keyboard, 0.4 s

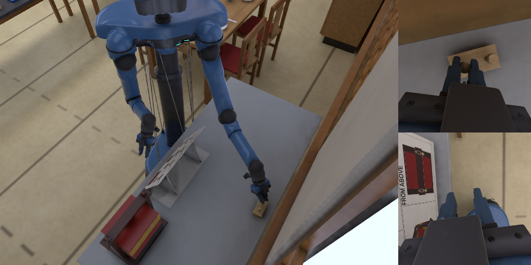R -318 1407 844, -21 88 -42, -90 -1 43, 30. L 343 1457 588, 28 87 -40, -82 0 -57, 16. Base. Camera 1531, 0 82 58, 100 0 0

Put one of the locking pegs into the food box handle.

L> r10 x16
